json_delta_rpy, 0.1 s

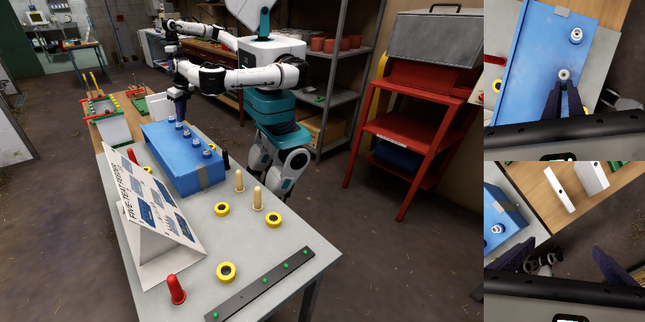R 400 -440 275, 0 0 -100, -50 -87 0, 128. L 461 -93 166, 16 -20 -97, -78 -63 0, 13. Base. Camera 529 1015 643, -26 -78 -57, -94 34 -4

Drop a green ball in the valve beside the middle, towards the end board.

{"left": {"position": {"x": 2.8, "y": -3.1, "z": -0.6}, "grip": 0.07}}
